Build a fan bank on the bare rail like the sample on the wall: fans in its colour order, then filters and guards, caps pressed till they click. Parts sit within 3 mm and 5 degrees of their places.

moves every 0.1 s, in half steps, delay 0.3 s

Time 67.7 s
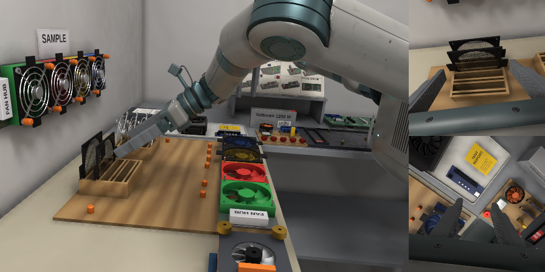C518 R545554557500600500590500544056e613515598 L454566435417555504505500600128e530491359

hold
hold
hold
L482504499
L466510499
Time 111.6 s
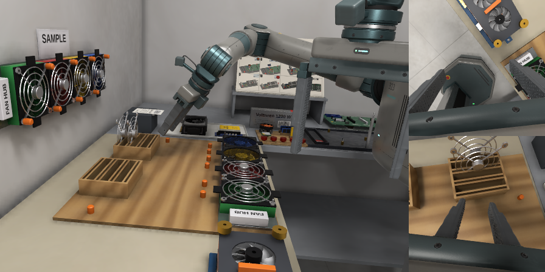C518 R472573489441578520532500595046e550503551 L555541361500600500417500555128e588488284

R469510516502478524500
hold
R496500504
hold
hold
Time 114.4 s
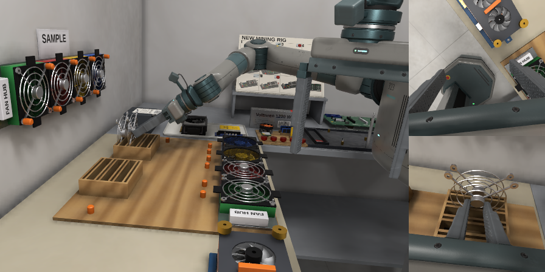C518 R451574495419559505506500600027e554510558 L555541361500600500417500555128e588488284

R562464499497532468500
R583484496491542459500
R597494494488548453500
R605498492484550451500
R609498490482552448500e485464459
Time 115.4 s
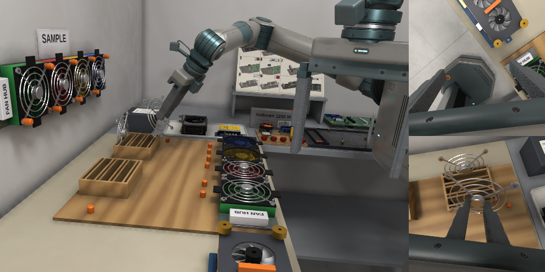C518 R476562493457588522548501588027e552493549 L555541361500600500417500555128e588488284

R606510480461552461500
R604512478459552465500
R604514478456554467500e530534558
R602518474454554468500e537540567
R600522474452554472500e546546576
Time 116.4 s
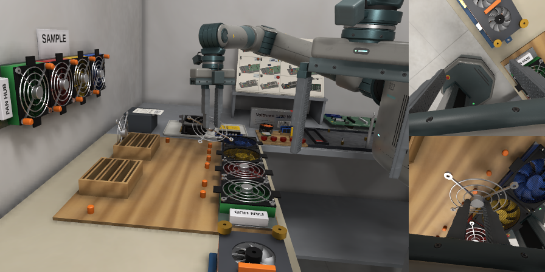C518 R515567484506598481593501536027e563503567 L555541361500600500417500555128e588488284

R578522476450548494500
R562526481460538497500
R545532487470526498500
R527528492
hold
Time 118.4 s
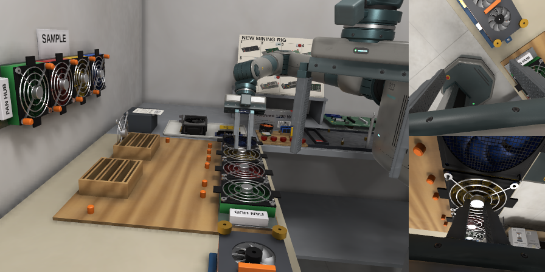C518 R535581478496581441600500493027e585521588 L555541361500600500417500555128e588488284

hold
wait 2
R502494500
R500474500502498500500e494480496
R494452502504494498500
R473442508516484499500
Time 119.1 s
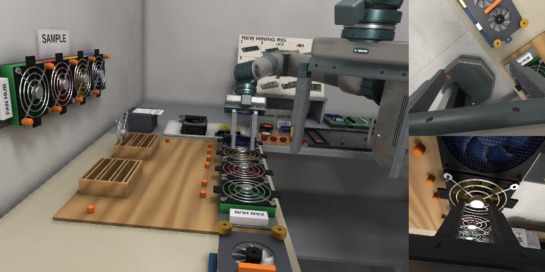C518 R535581478495581441600501493047e586521588 L555541361500600500417500555128e588488284

R453446514530470500500
R434458521542460503500
R424468524548452506500
R418472526552450508500
R416474528551448512500e404436398
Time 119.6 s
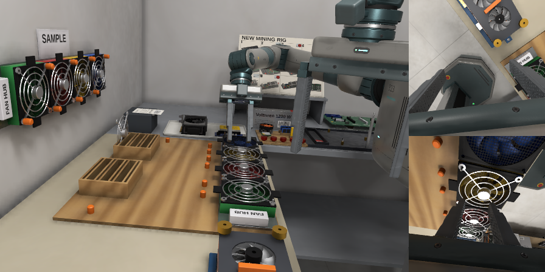C518 R529573480502587451600501505047e577514582 L555541361500600500417500555128e588488284

R411474529553448516500
R409476531551448520500
R405478531550448524500
R403482529548448528500
R401486528546448532500
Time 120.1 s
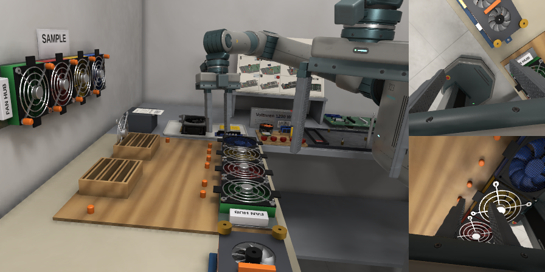C518 R513568485506598484592501539047e560502564 L555541361500600500417500555128e588488284

R400492526544448533500
R398502524541448537500e474482452
R398510524539448539500e479490462
R396516522535446541500e486500477
R396522520533446545500e491510489
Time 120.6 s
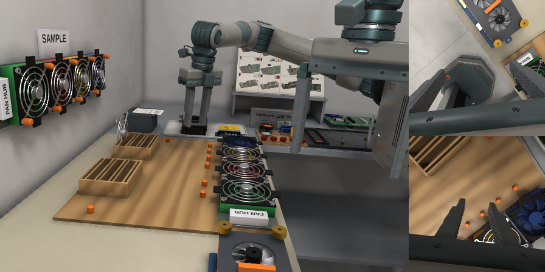C518 R494566490488598513573501568047e552496551 L555541361500600500417500555128e588488284

R394528518528446546500
R397530514524448548500
R397530512520448550500
R397528510518448552500
R403526506514448551500
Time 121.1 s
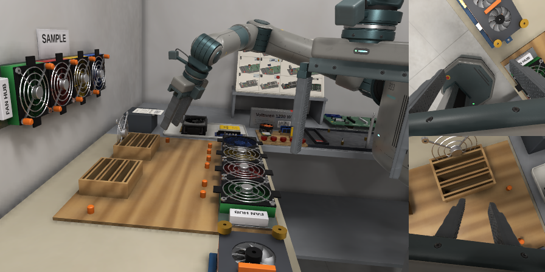C518 R474570494455586523546500589047e550498549 L555541361500600500417500555128e588488284

R409524505510450549500
R428520502507458541500
R448514502504468530500
R470508500502480520500
R486504501
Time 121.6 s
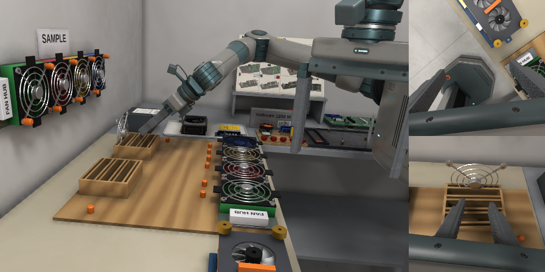C518 R454576495424564510513500599047e552508555 L555541361500600500417500555128e588488284

hold
hold
hold
hold
R486504503
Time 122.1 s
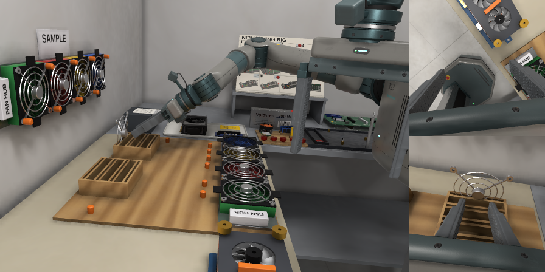C518 R451577495419559505506500600047e553512557 L555541361500600500417500555128e588488284

R470512504
R458516505
R458516503
R472510504
hold
R496500502
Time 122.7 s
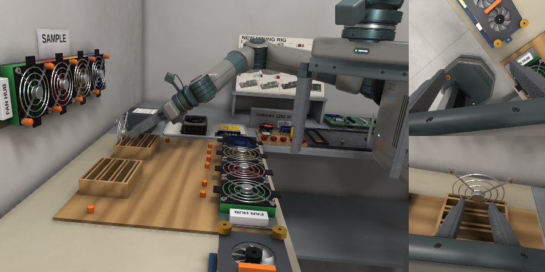C518 R445579495419559505506500600047e551513555 L555541361500600500417500555128e588488284

hold
hold
R502498500500500500460
R502498500500500500460
R502498500500500500460
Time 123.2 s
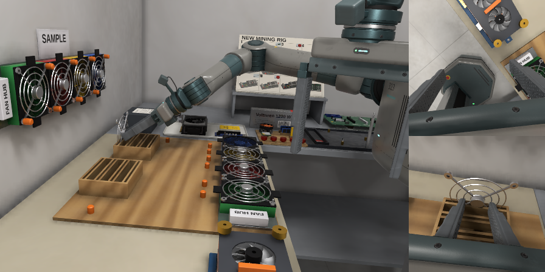C518 R443580496419559505506500600047e550514554 L555541361500600500417500555128e588488284

R502498500500500500490
R502494502500500500490
R502480502500500500490
R502462502
R502438500e506460500
R504420500e508446499
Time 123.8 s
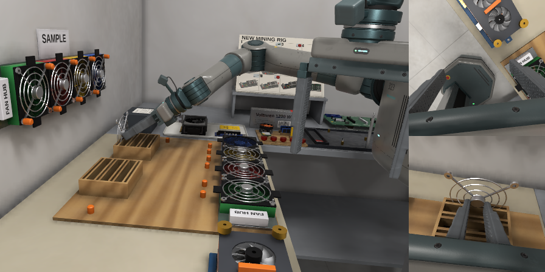C518 R443579496419559505506500600027e550514554 L555541361500600500417500555128e588488284

R510414503498504498500e508442497
R520418506499508492500
R543440513498520480500
R569464519494530469500
R592486525491542459500
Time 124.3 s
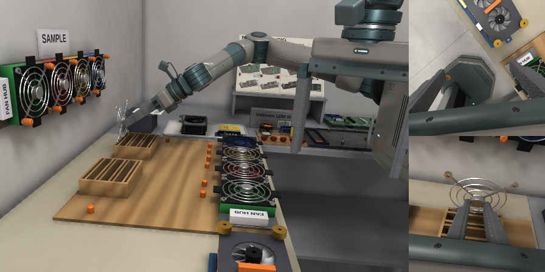C518 R444566496420560506508500600027e552505554 L555541361500600500417500555128e588488284

R608496526488548453500
R616498527486552449500
R622498526482552448500
R623498524478552450500
R623500522474552452500
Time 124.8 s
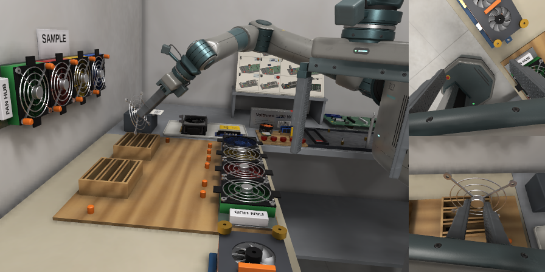C518 R460562500440578519532501595027e553495552 L555541361500600500417500555128e588488284

R623502520470554453500e517492519
R621502519467554455500
R621506517465554457500
R619508515463554459500
R617514513459554463500
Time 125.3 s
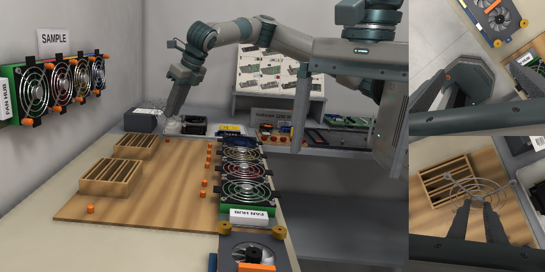C518 R482562504474595519563501578027e556492555 L555541361500600500417500555128e588488284

R615516511456554467500
R613520511454554470500e567542588
R612520511452554472500e579548592
R610522509450554476500e593554598
R608524508447552480500e608560601
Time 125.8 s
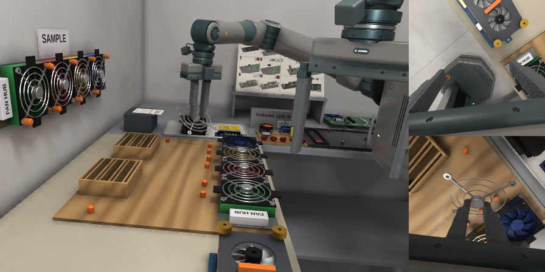C518 R504565506500600498586501551027e565497567 L555541361500600500417500555128e588488284

R606522506447552484500
R604522508447552488500
R598520508449552490500
R588520507452548494500
R570528505462538497500
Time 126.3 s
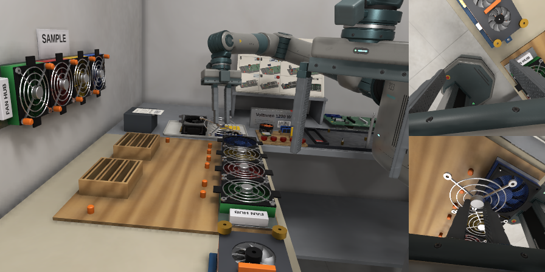C518 R526570508505592460599501515027e586508586 L555541361500600500417500555128e588488284

R550532504472526498500
R528526502
R514516501492506499500
hold
hold
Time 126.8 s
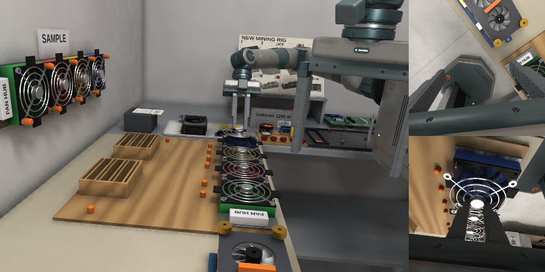C518 R537575509496581442600500494027e608518597 L555541361500600500417500555128e588488284

hold
hold
R502500500504504500500
R500500500508506501500
R500500500510508499500
R500498500510508499500
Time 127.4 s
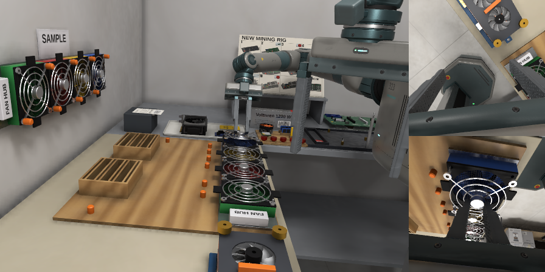C518 R537576509496580441600500493027e610519598 L555541361500600500417500555128e588488284

R502498500508506499500
hold
hold
hold
hold
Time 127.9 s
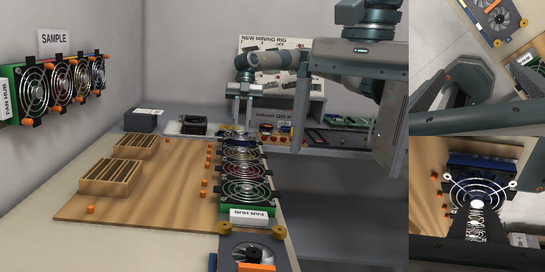C518 R537576509494584445599500489027e609518597 L555541361500600500417500555128e588488284

R502506500
R502512500
R502518500
R502520498
R502520498
R502518498
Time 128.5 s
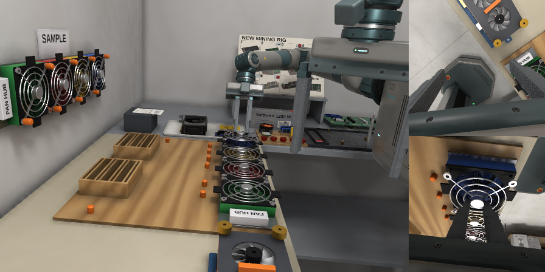C518 R537577509494584446599500488027e609518597 L555541361500600500417500555128e588488284

R502512500
hold
hold
hold
R502500500500500500520
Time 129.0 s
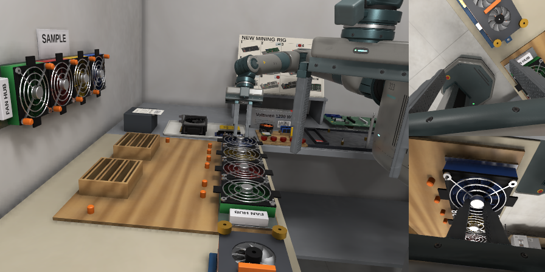C518 R537581509494584446599500488027e608519597 L555541361500600500417500555128e588488284

hold
hold
hold
R500494498
R494474496502500500500
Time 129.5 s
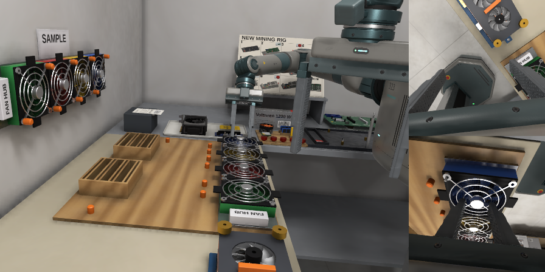C518 R537581509494584446599500488047e609519598 L555541361500600500417500555128e588488284

R485454491506500500491e473476490
R454456478512498499500e430462472
R423474464520496498492e385454451
R392500449526494498500e347452426
R378514442530492498496
R388518447528494500500
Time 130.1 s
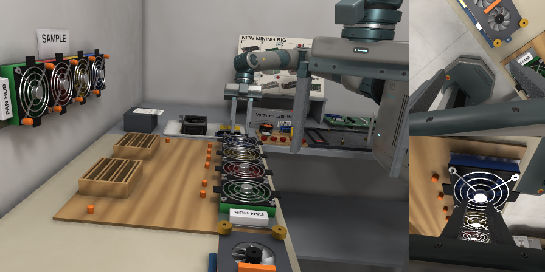C518 R534576507494586449599500489029e601515595 L555541361500600500417500555128e588488284

R413516459522496500500
R446510474514498501500
R473504488
hold
hold
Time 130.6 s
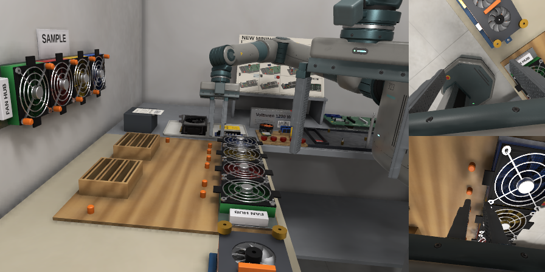C518 R513578498498593464600500493025e576508580 L555541361500600500417500555128e588488284

hold
hold
R502524502
R502550504
R504570504
R502568504
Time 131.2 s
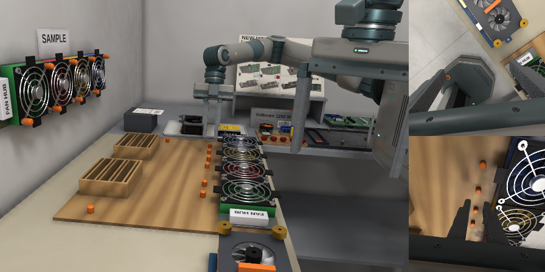C518 R511579497497594466600500493025e574508579 L555541361500600500417500555128e588488284

R502548502
hold
R502510500
hold
hold
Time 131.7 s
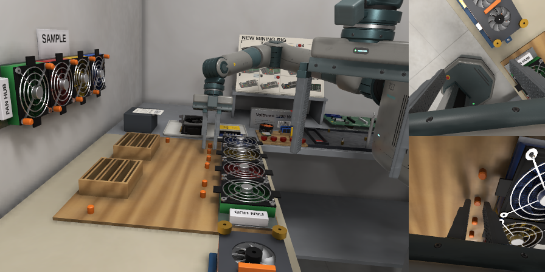C518 R511590498498594466600500493025e573514579 L555541361500600500417500555128e588488284

hold
R502498500500500500475
hold
hold
hold
